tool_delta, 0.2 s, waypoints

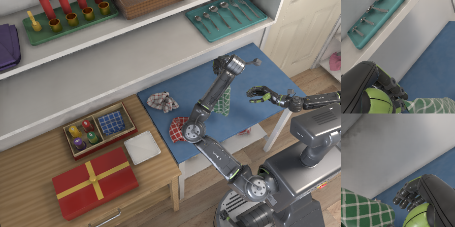R 374 1203 869, -96 24 -14, -15 0 99, 35, tips 15 22 124, 21 71 125, 4 72 125, -13 72 122, -28 74 110. L 211 990 850, -1 100 7, 14 8 -99, 0, tips 14 -40 125, 23 -51 126, 4 -50 126, -13 -47 121, -27 -49 109. Base. Camera 2206, -3 84 54, 100 4 0

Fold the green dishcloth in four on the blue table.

R500500500500500500499t500500500i500500500m500501500r500500500l500500500 L500500500t502484495i498510496m500504498r500500500l500500500 B500500500
